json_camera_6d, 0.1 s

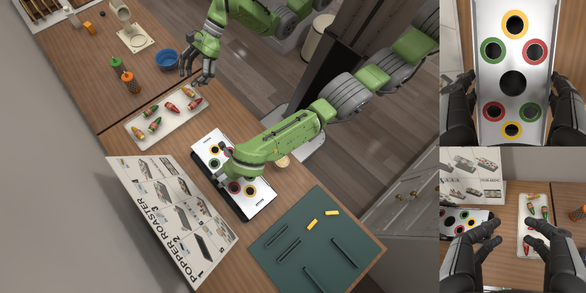R -93 -230 698, -46 71 53, -69 -66 29, 40, tips 18 -27 146, 18 28 147, -18 28 147, -18 -28 146. L 44 82 751, -11 20 97, 78 -59 21, 124, tips 18 71 148, 18 -69 147, -18 -70 147, -18 71 146. Base. Camera 1674, -3 -37 -93
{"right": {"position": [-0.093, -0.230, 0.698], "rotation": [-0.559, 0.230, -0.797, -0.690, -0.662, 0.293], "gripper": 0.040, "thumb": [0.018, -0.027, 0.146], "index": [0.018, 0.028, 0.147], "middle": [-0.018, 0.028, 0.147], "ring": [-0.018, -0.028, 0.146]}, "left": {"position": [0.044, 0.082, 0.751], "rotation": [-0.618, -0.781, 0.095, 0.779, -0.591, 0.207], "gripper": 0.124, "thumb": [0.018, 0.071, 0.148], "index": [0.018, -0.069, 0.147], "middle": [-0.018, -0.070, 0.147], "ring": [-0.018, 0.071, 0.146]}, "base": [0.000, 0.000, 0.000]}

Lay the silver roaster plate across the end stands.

{"right": {"position": [-0.094, -0.230, 0.698], "rotation": [-0.559, 0.230, -0.797, -0.690, -0.662, 0.293], "gripper": 0.040, "thumb": [0.018, -0.028, 0.146], "index": [0.018, 0.028, 0.147], "middle": [-0.018, 0.028, 0.147], "ring": [-0.018, -0.028, 0.147]}, "left": {"position": [0.045, 0.084, 0.753], "rotation": [-0.618, -0.781, 0.094, 0.779, -0.592, 0.208], "gripper": 0.109, "thumb": [0.019, 0.046, 0.153], "index": [0.018, -0.028, 0.150], "middle": [-0.018, -0.031, 0.152], "ring": [-0.018, 0.028, 0.151]}, "base": [0.000, 0.000, 0.000]}
